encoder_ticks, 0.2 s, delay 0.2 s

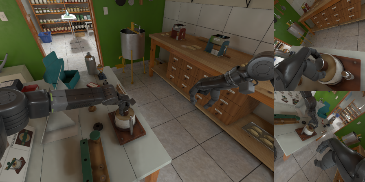R joints 66 75 -49 113 96 -72 -9, 420 -300 313, 1 0 -100, 71 70 1, 29, tips 15 25 125, 24 69 126, 6 69 125, -10 40 66, -21 39 59. L joints 89 18 -109 77 62 -43 52, 584 10 133, 1 0 -100, -91 42 -1, 48, tips 15 -16 124, 24 -78 125, 7 -79 125, -10 -39 65, -22 -40 58. Torso joints 361. Base. Camera 81 -11 665, 78 -8 -62, -10 -99 0
2803,2897,1488,3331,3143,1233,1948,29,15,25,125,24,69,126,6,69,125,-10,40,66,-21,39,59,3057,2251,809,2927,2757,1563,2638,48,15,-16,124,24,-78,125,7,-79,125,-10,-39,65,-22,-40,58,361,0,0,2048

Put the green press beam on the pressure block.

2803,2897,1488,3331,3143,1233,1949,29,15,25,125,24,69,126,6,69,125,-10,40,66,-21,39,59,3094,2277,829,2967,2801,1535,2599,48,15,-16,124,24,-78,125,6,-78,125,-10,-40,66,-21,-39,60,361,0,0,2048
